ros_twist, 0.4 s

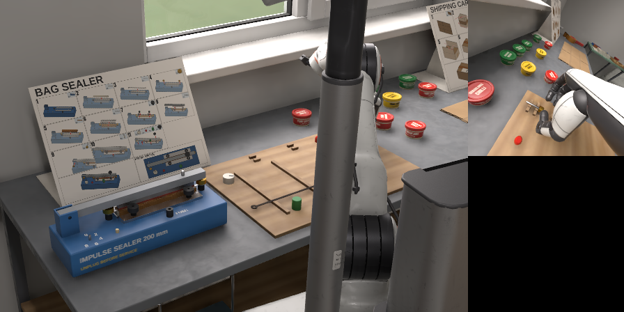R 735 -440 44, 15 -1 -99, 13 -99 3, 15, tips 24 41 155, 25 92 156, 9 62 105, -14 57 94, -31 56 84. Base. Camera -729 631 887, 80 -39 -47, -43 -90 1

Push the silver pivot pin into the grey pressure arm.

twist: {linear: {x: -0.001, y: 0.000, z: -0.052}, angular: {x: -0.01, y: -0.02, z: 0.00}}
gripper: {position: 0.015}
thumb: {thumb_x: 0.000, thumb_y: 0.000, thumb_z: 0.000}
index: {index_x: 0.000, index_y: 0.000, index_z: 0.000}
middle: {middle_x: 0.000, middle_y: 0.000, middle_z: 0.000}
ring: {ring_x: 0.000, ring_y: 0.000, ring_z: 0.000}
little: {little_x: 0.000, little_y: 0.000, little_z: 0.000}
cmd_vel: {linear: {x: 0.000, y: 0.000}, angular: {z: 0.000}}
